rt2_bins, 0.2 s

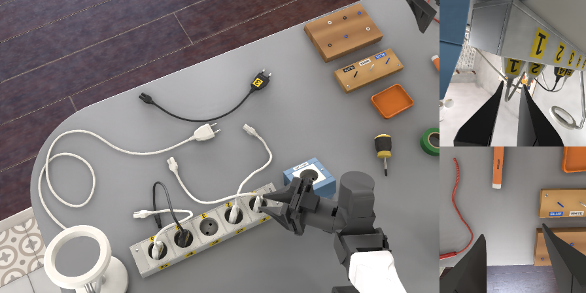R 397 -293 122, 1 3 -100, 4 100 3, 75. L 320 281 82, 85 45 -27, -48 88 -5, 24. Camera 142 584 1082, 30 -28 -91, -63 -77 3

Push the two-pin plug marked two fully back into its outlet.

0 128 128 128 128 128 128 0 120 121 135 127 131 123 172
